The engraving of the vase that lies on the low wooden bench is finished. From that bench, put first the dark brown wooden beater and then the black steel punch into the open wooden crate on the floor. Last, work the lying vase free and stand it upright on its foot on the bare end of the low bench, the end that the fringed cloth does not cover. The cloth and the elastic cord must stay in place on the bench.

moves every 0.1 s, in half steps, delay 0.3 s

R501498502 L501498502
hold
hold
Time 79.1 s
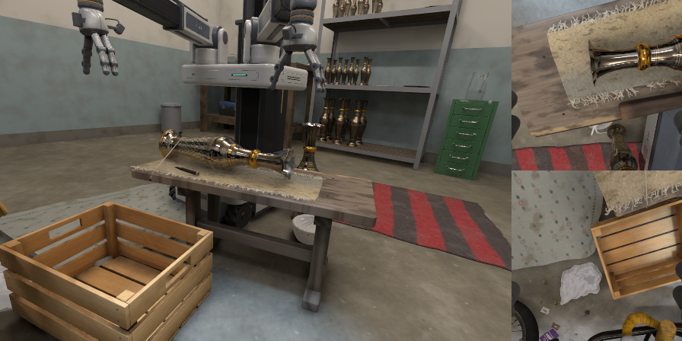C517 R389486447500600500580500440126t500425646i512574647m488574647e396427471 L529490438501600500419500559126t500575645i512426647m488426647e524430463

L498496501
R498496501
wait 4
R498498504 L499498503500502500500t500499500i500501500m500501500
R487502513 L499502510502512503500t500491500i500509500m500509500
R472506527 L497508518504524507500t500488500i500512500m500512500
R458510541 L498516537509536511500t500489500i500511500m500511500
R450512548 L495524555513546517500t500491500i500511500m500511500
R457510544 L492526566515552524500t500493500i500511500m500511500
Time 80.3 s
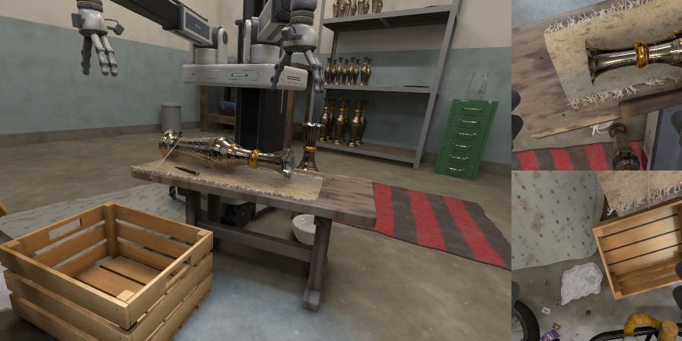C517 R387487448500600500580500440126t500425646i512574647m488574647e396428472 L529491439499600501423499564122t500570646i512431647m488431647e524431463

R469508534 L493526571514556529500t500494500i500511500m500511500
R482502521 L494522565511554533500t500494500i500511500m500511500
L495520555511554536500t500494499i500511497m500511497
L494520546508552538500t500493499i500511493m500511493
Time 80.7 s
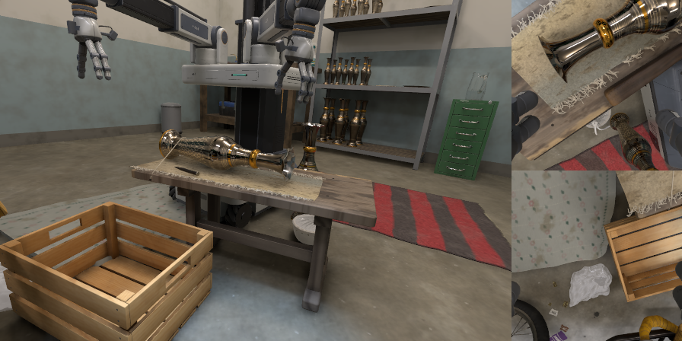C517 R378490457500600500580500440126t500425646i512574647m488574647e388430480 L527496451488598513450483585096t500559646i512445647m488445647e528435467

R500498500 L492520540502550541500t500492500i500512488m500512488
L490520540498548542500t500491498i500506493m500506493
L487522539496548543500t500491495i500504493m500504493
L484524538492544540500t500491491i500502496m500502496
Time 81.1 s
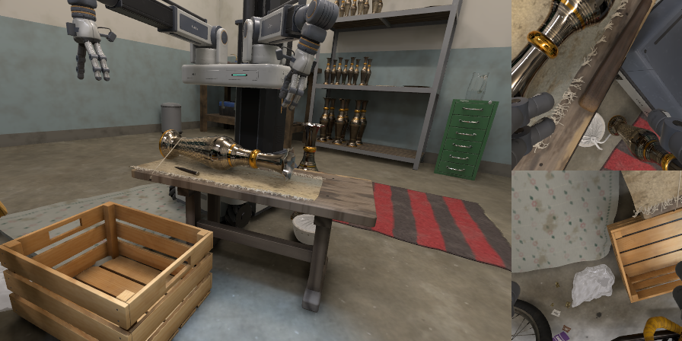C517 R377490459500600500580500440126t500425646i512574647m488574647e386430482 L525500462472593525487470595078t500552645i512457644m488457644e534442470

L480526536490538537500t500495494
L477526531491530527500t500496493
L479524523492520517500t500496495
L489514512494510509500t500497498i500501500m500501500
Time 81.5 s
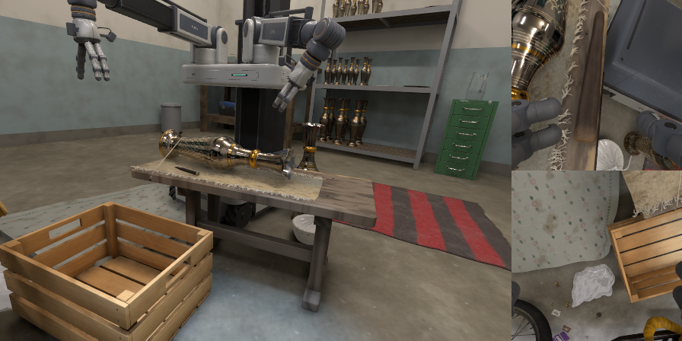C517 R377490459500600500580500440126t500425646i512574647m488574647e386431482 L521506471454581536532477592057t500540639i512466634m488466634e540451472

L496504505t500497501i500504499m500504499
Lt500500499i500500499m500500499
Lt500500497i500499500m500499500
hold
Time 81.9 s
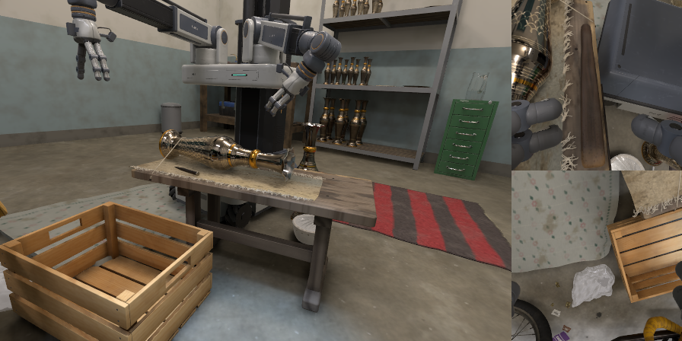C517 R377490459500600500580500440126t500425646i512574647m488574647e386431482 L518510475449577538545487588052t500535634i512466633m488466633e539457474

hold
L501496502
R499496503
hold
L500496500
R500496500
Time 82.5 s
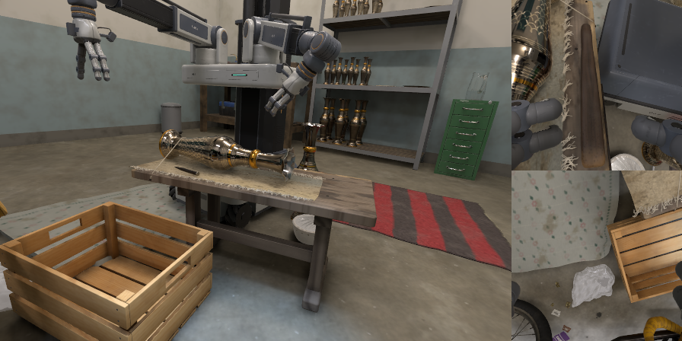C517 R377490459500600500580500440126t500425646i512574647m488574647e386431482 L518510475450578538545486588052t500535632i512466633m488466633e539457474

hold
R500500500 L499502503
R501512502e500516500 L499512503e500514500
R501528502e501530502 L500528500e500530500
R501542502e500542500 L500540500e501542497
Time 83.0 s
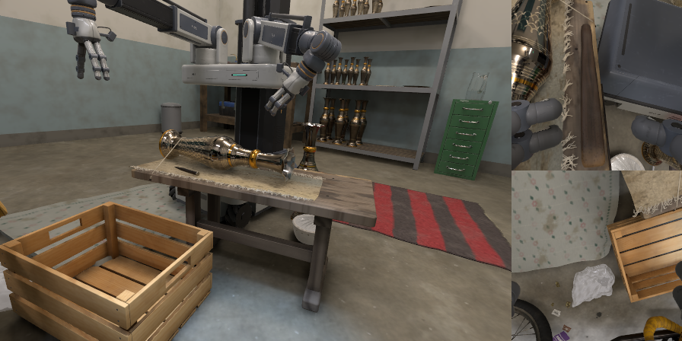C517 R376490459500600500580500440126t500425646i512574647m488574647e386430482 L518510475450578538545486588052t500535632i512466633m488466633e539457474

R498548501e500548500 L500548500e499548498
R498544501e500546500 L501544502e500544500
R498534501e500538500 L501536502e500538500
R501538502e500540500 L499536503e498540501
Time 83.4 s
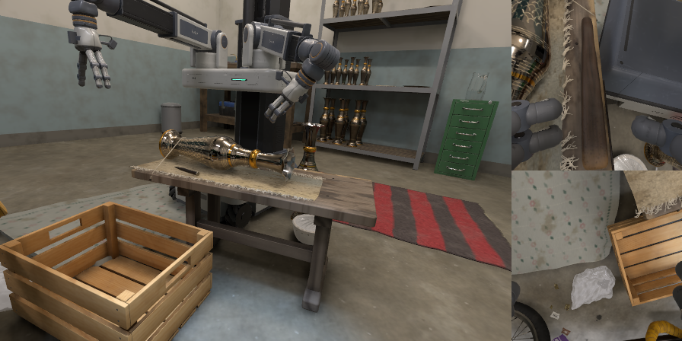C517 R377497459500600500580500440126t500425646i512574647m488574647e386436482 L518517475450578538545486588052t500535632i512466633m488466633e539462474

R501542502e500544500 L498540501e500544500
R500542500e500544500 L500542500e499544498
R500538500e500540500 L500538500e499542498
R500536500e500540500 L500536500e500540500
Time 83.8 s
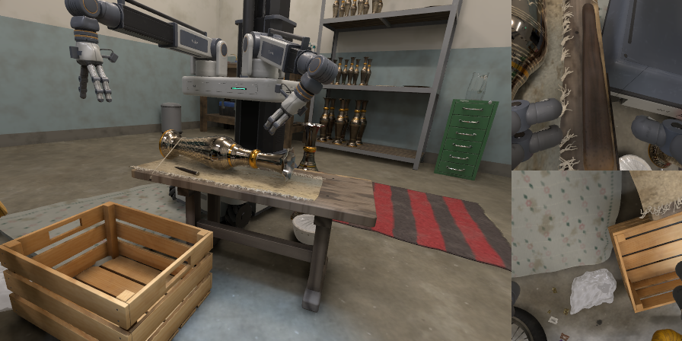C517 R377506459500600500580500440126t500425646i512574647m488574647e386445482 L518526475450578538545486588052t500535632i512466633m488466633e539472474

R501530502e500534500 L501530502e500536500
R499518503 L501518502
hold
hold
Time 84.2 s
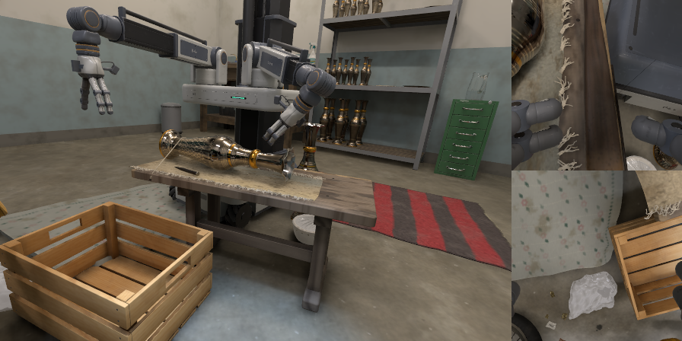C517 R377514459500600500580500440126t500425646i512574647m488574647e386454482 L518534475450578538545486588052t500535632i512466633m488466633e539481474

hold
R500498500
hold
L494508506
L486522516
